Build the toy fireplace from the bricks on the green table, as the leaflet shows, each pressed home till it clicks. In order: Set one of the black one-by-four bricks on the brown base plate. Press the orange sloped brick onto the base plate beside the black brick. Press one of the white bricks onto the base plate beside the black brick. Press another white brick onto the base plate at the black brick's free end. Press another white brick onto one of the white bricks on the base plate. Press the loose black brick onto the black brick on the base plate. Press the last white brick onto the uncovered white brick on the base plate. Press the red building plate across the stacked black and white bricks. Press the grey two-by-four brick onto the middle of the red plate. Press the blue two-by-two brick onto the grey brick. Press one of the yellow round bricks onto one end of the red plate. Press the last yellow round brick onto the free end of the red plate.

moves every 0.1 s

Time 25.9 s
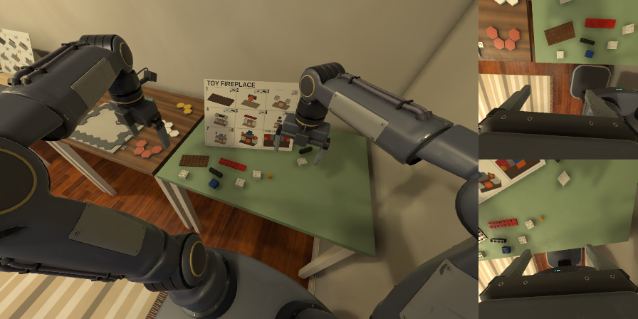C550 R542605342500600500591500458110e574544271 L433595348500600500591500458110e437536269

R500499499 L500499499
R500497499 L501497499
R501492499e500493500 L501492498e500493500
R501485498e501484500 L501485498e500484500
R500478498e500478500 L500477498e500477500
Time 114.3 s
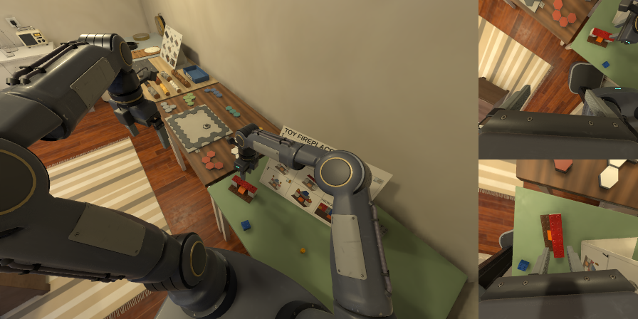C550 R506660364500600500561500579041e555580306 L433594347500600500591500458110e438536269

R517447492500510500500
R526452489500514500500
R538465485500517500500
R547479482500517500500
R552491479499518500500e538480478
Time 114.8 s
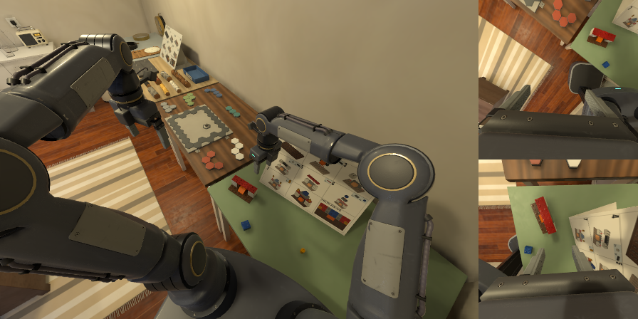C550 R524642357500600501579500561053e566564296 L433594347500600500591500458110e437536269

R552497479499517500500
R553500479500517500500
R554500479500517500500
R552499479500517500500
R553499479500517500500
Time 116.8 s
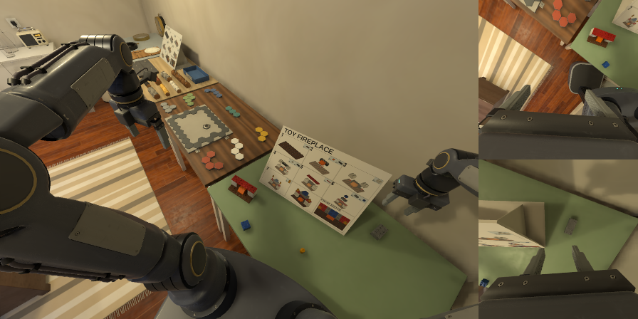C550 R633645318500600501583501445053e604551252 L433595348500600500591500458110e437536269

R534538487500517500500e519518508
R522548492500517499500e518521512
R514552494500517499500
R506554496500517500500
R503551498500516500500
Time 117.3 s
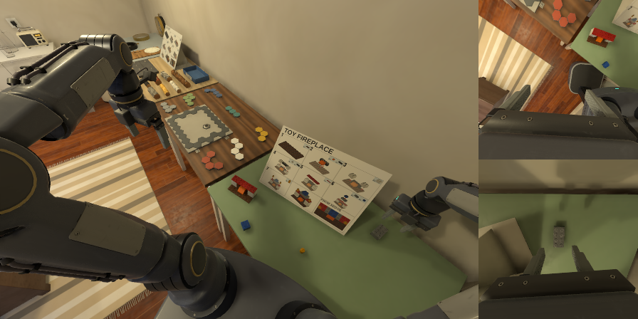C550 R642670314500600500563500422053e613562259 L433594348500600500591500458110e437536269

R500539499500511500500
R500526499500507499500
R500512499
hold
R499499500501500500500
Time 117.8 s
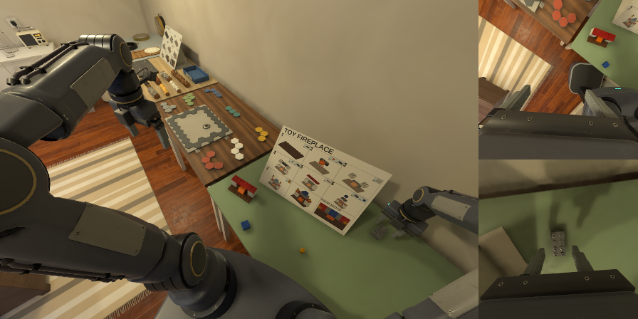C550 R642680314501600500556500417053e615567264 L433594348500600500591500458110e437536269

hold
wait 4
R499499500
hold
hold
hold
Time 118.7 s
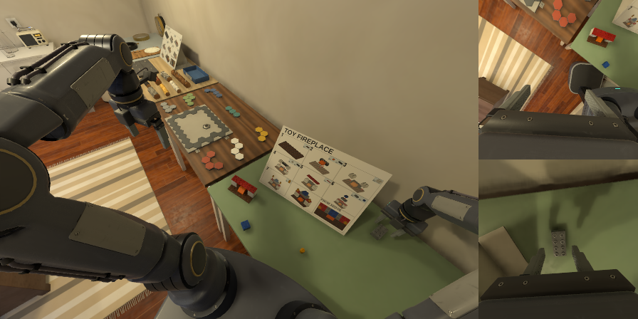C550 R642680315500600501556500417053e615567264 L433594348500600500591500458110e437536269

R500510498
R501520498500501500500
R501525498
R501521499500500500460
R500512499500500500460
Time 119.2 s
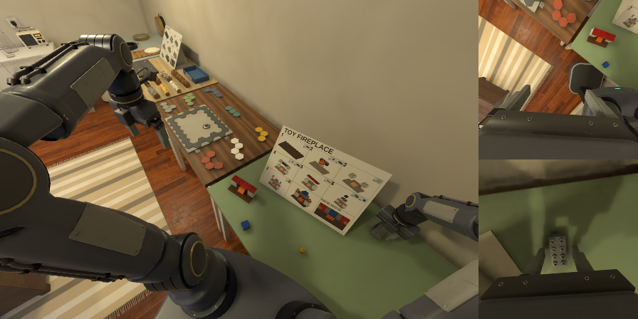C550 R642690314500600500555500417053e617573267 L433594348500600500591500458110e437536269

R500505499500500500460
R500501499500500500460
R500500499500500500463
hold
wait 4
R499488499
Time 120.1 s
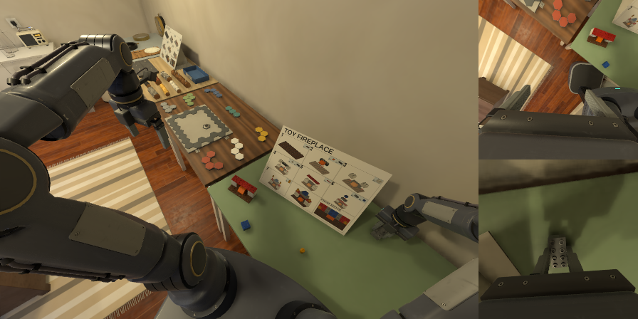C550 R642690314500600500555500417030e618574267 L433594348500600500591500458110e437536269

R499475499
R498460500
R497451500500499500500
R495444500500495500500
R492444500500490500500
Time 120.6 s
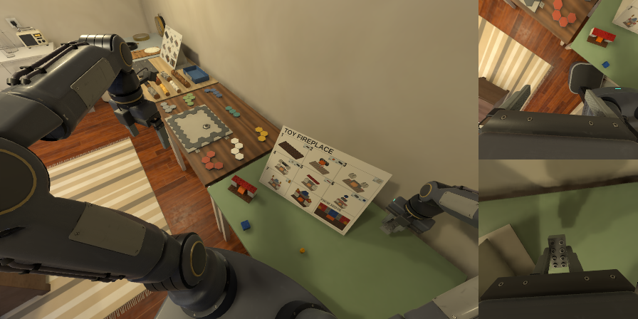C550 R641670314500600500557500418030e612562260 L433594348500600500591500458110e437536269

R486445501500486500500e486476479
R479448501500484500500
R469456502500483500500
R459468503499484500500
R450482504499484500500
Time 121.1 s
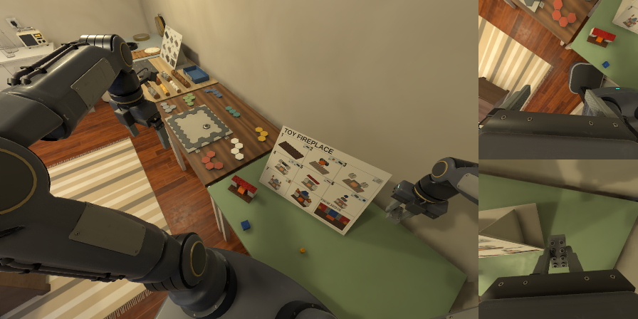C550 R628646316501600501578500437030e603550251 L433595348500600500591500458110e437536269

R446493504500484501500
R444499505500483501500
R444500505500483500500
R443500506500483500500
R443499506500483500500
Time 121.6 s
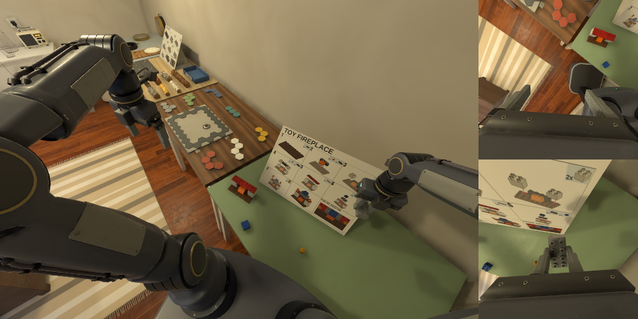C550 R600645318501600500593499463030e597546251 L433595348500600500591500458110e437536269

R444499509500483501500
R445500511500484501500
R444500514500484501500
R447499515500484500500e492505524
R447499518501483500500
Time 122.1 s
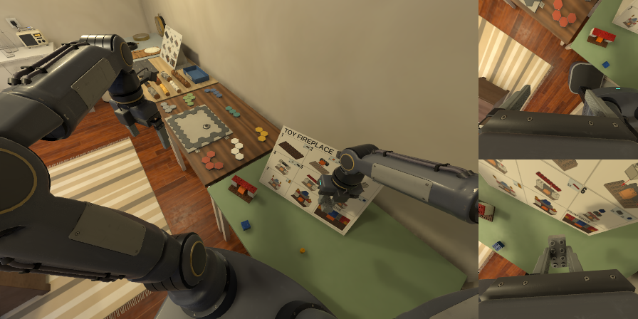C550 R571645324500600500600500491030e592546260 L433595348500600500591500458110e437536269

R448499520501483500500
R448499523500483501500
R449500525500484501500
R451500527500484500500
R452499528501483500500
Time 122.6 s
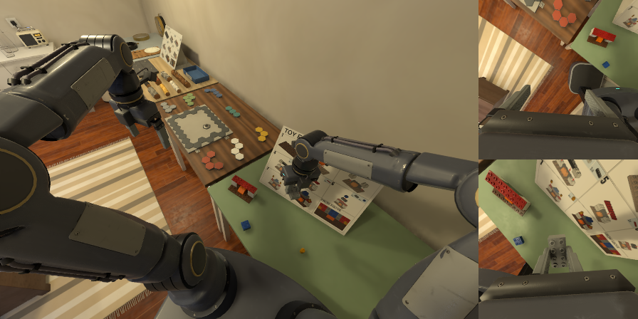C550 R547645335500600500598500518030e583552277 L433595348500600500591500458110e437536269

R454499530501483500500
R454500532501483501500
R454500532500483500500e471525535
R455500532500484500500e469527532
R456506531501484500500
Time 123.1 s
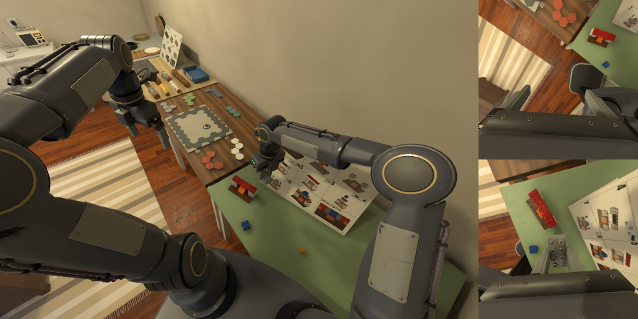C550 R521645353500600500587500549030e568563294 L433595348500600500591500458110e437536269

R458515529501483500500
R466529523501483500500
R476541517501484501500
R486550510501484501500
R493550505501484501500
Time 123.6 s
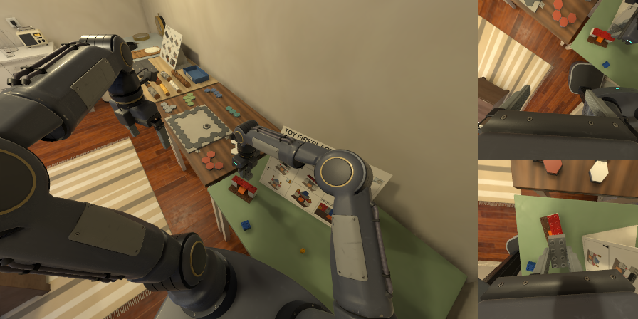C550 R505661364500600500569500572030e553580306 L433595347500600500591500458110e438536269

R499539501501488500500
R500527499500493500500
R501512499500497500500
hold
R501499499
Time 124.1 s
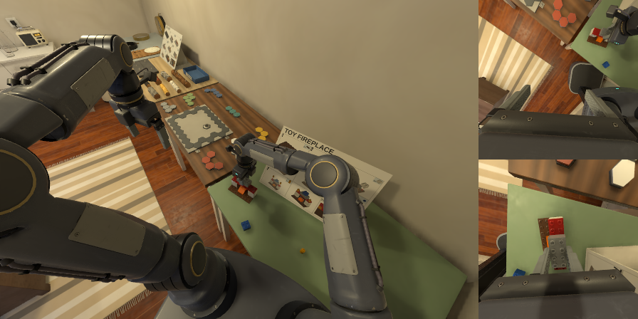C550 R504674364500600500559500580030e552587309 L433595347500600500591500458110e438536269

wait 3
R501499498
hold
hold
R501499499
hold
hold
R501502498
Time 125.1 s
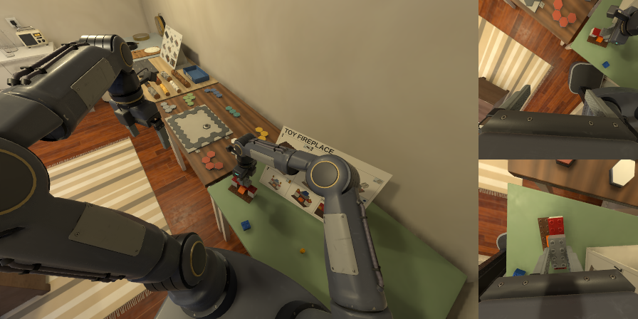C550 R505674364500600500560500580030e553586309 L433595347500600500591500458110e438536269

R501504498
R501505498
R501504498
R501505498
R500506499
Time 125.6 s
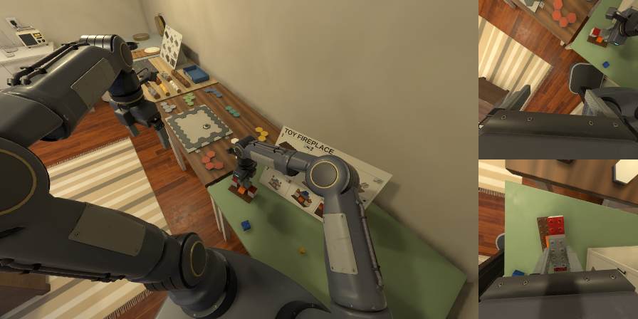C550 R505677364500600500560500580030e553587309 L433595347500600500591500458110e438536269

R500509499
R500513499
Re501510503
R500514499
hold
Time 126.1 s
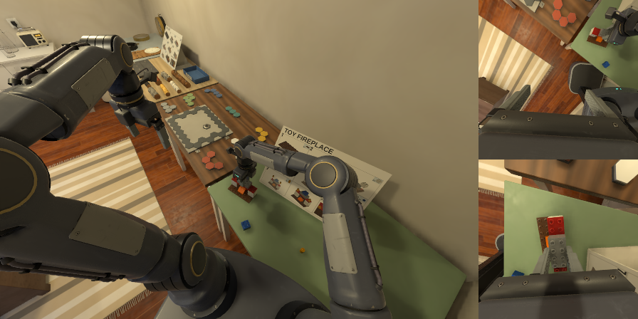C550 R505677365500600500560500580030e553588310 L433595348500600500591500458110e437536270

hold
R500505499
R500498499
R500496499
hold
hold
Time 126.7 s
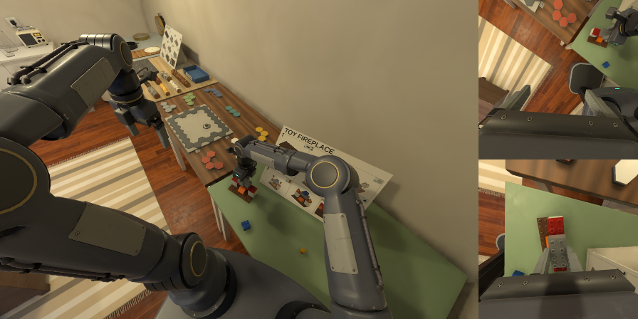C550 R505676364500600500560500580030e553587309 L433594348500600500591500458110e438536269

R500500498
R501503499
R501506499
R501509499
R500512498
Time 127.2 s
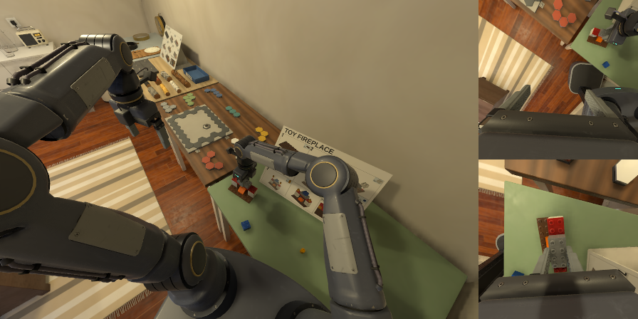C550 R505677364499600500560500580030e553588310 L433594347500600500591500458110e438536269

hold
R500511498
hold
hold
R501505498
R501500498500500500512
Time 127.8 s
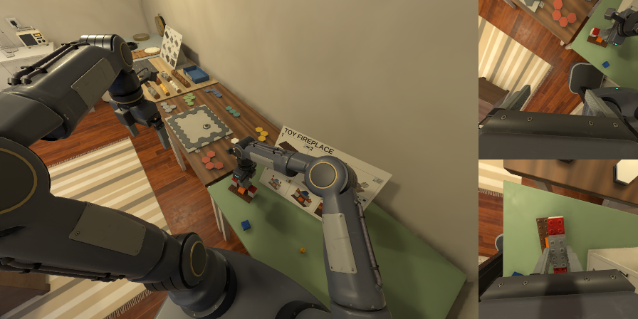C550 R505677364500600501560500580030e553588310 L433595348500600500591500458110e438536270

hold
hold
R500499498
hold
hold
R501499499
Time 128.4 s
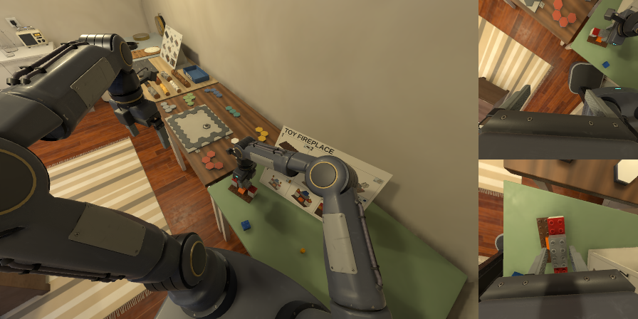C550 R505677364500600500560500580042e553588309 L433594347500600500591500458110e438536269

hold
hold
hold
R500489499
R500478496500501500512
R500470485500503500500
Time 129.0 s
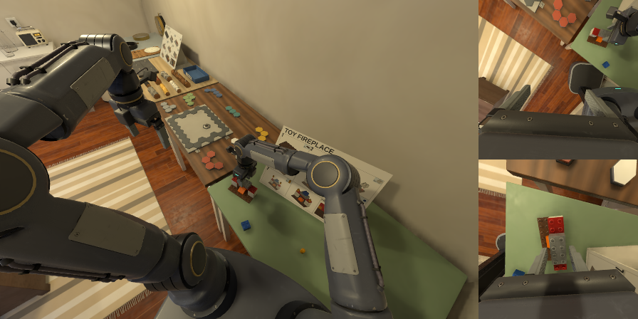C550 R505674364500600500560500580042e553586309 L433595347500600500591500458110e438536269

R501469470500506500500
R501477457500510500500e516465483
R501487449500514500500
R501495446499516500500
R501499444499517500500
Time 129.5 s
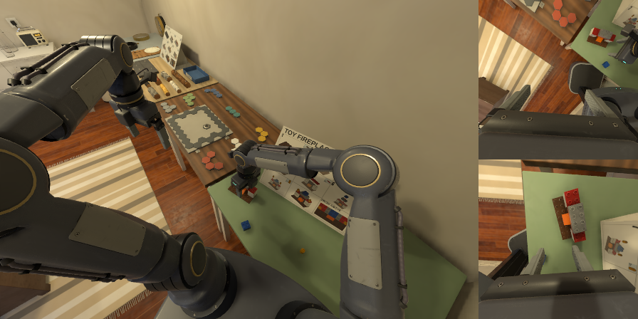C550 R505664343500600501574500567054e559568300 L433595347500600500591500458110e437536269

R501506446500517500500
R501513449500517500500
R501525459500516500500
R501534471499515500500
R500533485499511500500
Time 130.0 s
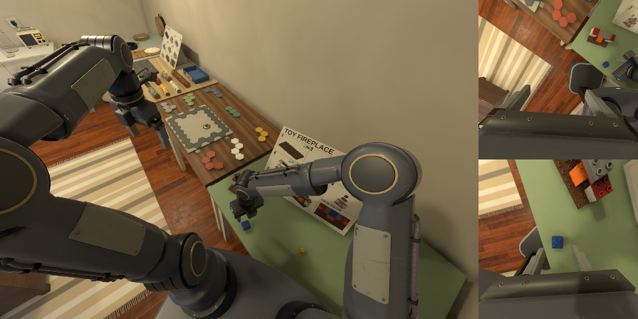C550 R506672322500600501589499545054e556561294 L433595348500600500591500458110e437536270

R500524494500507500500
R500511498
R501503498
hold
hold
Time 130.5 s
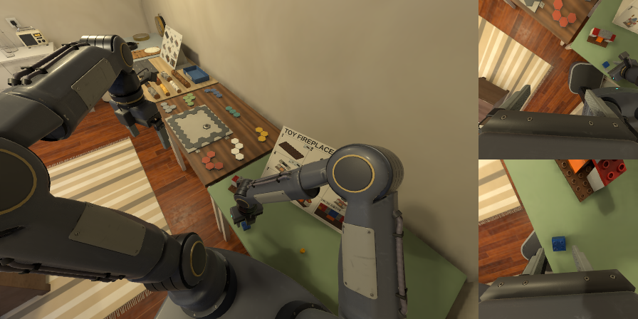C550 R506680319500600501593500537054e552563296 L433595348500600500591500458110e438536269

R501510499
R501520499e497514510
R502524499e495516511
R502521500500500501460
R501513499500500500460
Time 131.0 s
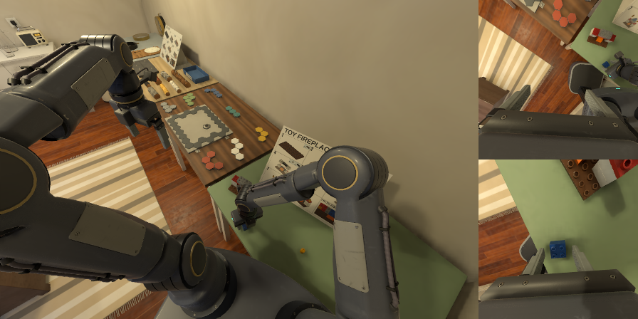C550 R506689319500600500593500537054e550568300 L433595348500600500591500458110e438536269

R500505499500500500460
R500501499
R501500499500500500460
R501500499500500500464
hold
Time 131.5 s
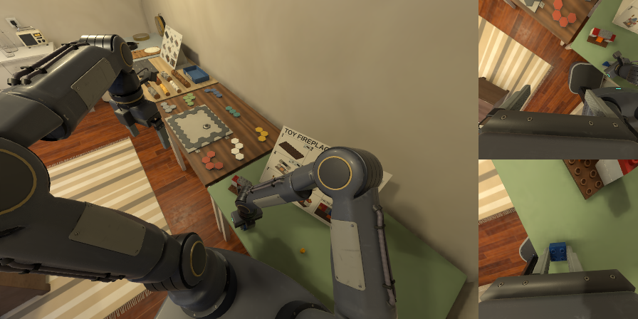C550 R506691319500600500593500537030e550570300 L433595348500600500591500458110e438536269

hold
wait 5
R500489500
R500478502501501500500
R500473510501506500500
R500475518500512500500
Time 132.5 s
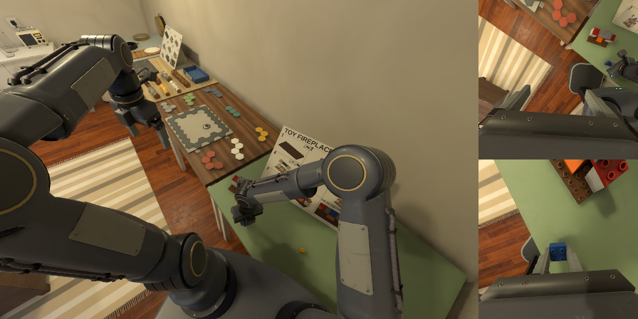C550 R506682323500600501595500532030e552566298 L433595348500600500591500458110e438536269

R500478525500516500500
R500482527500518500500
R500484528500519500500
R499485529500520501500
R499486529500520500500
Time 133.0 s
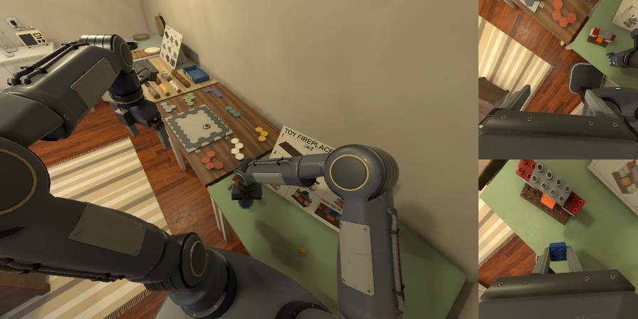C550 R505674337500600500600500500030e553566298 L433595348500600500591500458110e438536269

R500486530501520500500
R500486529501519500500
R500486529501519500500
R500487530500520500500
R499488531500520500500
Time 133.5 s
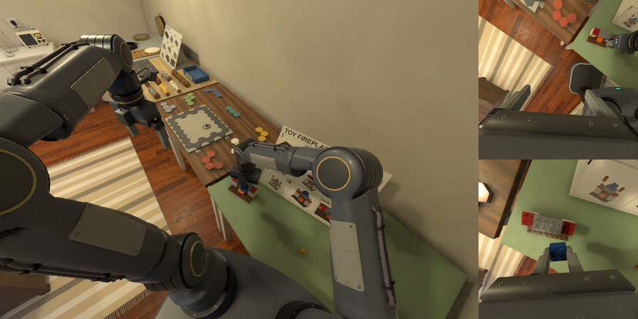C550 R505667353500600500594500465030e549569300 L433595347500600500591500458110e438536269

R499492530500519500500
R500497529501518500500
R500505521501515500500
R500512511501511500500
R500510504500507500500
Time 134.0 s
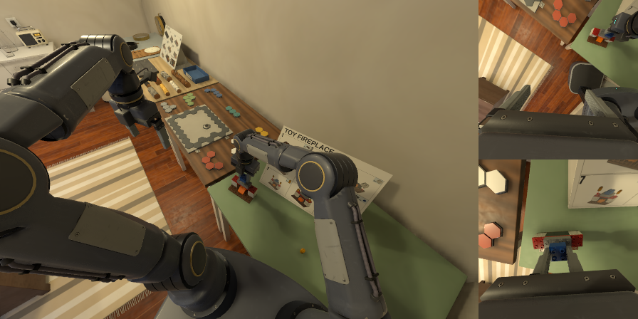C550 R505669364501600500581500442030e544577304 L433595347500600500591500458110e438536269

hold
R501499499
hold
hold
hold
R500502499
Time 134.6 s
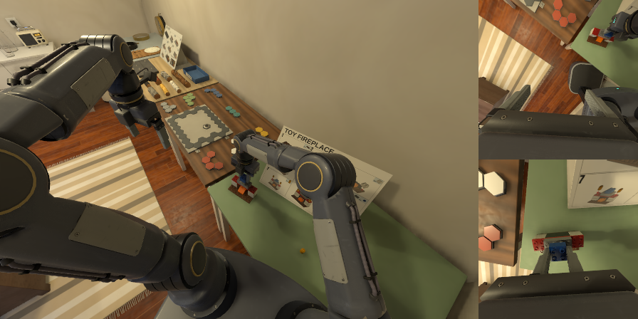C550 R505669364500600500580500440030e543578304 L433595347500600500591500458110e438536269

R500504498
R500505498
R501504499
R501505499
R501506499
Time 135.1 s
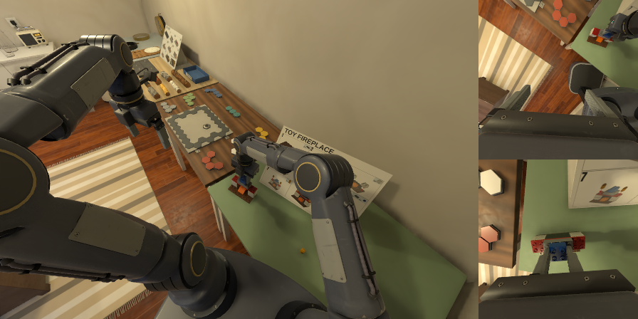C550 R505672364500600500580500441030e543579305 L433595347500600500591500458110e438536269

R500507498e503506503
R500508498500499500500e502506503
hold
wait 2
R500503498
R500501498500500500513
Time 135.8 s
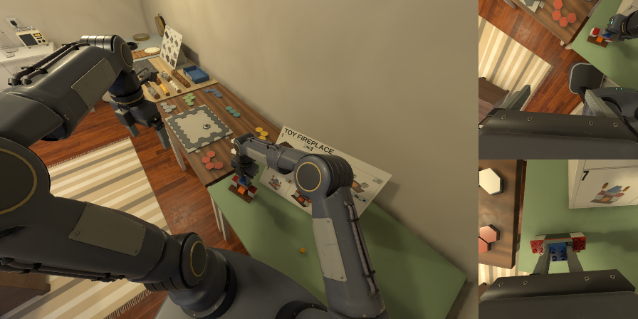C550 R505673365500600500581500441030e544580306 L433595348500600500591500458110e438536269

R500500498
hold
hold
hold
hold
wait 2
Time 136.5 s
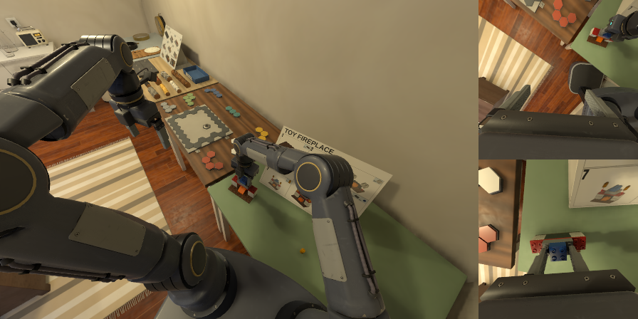C550 R504673364500600500581500441043e544580305 L433595347500600500591500458110e438536269

R501488499
R503477497500500500495
R510468487500503500500
R519469475500507500500
R528477464500513500500
